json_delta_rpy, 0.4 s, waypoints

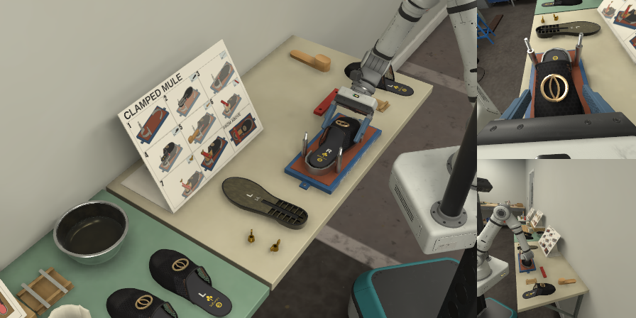R 245 335 70, -55 57 -61, 72 69 -1, 93. Base. Camera -956 851 1156, 72 -13 -68, -18 -98 0

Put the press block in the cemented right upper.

{"arm": {"position": {"x": 2.3, "y": -3.5, "z": 12.9}, "rotation": {"roll": 0.0, "pitch": -0.1, "yaw": -0.1}, "grip": 0.86}}
